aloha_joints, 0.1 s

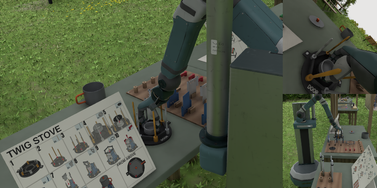R joints -80 43 115 -10 0, 135 518 26, -2 -8 -100, 18 98 -9, 48, tips 16 14 124, 22 76 125, 4 77 125. Torso joints 655. Base. Camera -689 -88 737, 69 53 -49, 56 -82 -10
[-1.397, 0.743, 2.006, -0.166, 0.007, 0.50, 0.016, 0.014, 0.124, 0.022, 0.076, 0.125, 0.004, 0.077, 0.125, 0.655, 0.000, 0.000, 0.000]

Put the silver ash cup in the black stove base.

[-1.398, 0.758, 1.998, -0.173, 0.007, 0.34, 0.017, 0.035, 0.121, 0.020, 0.064, 0.123, 0.005, 0.069, 0.123, 0.655, 0.000, 0.000, 0.000]
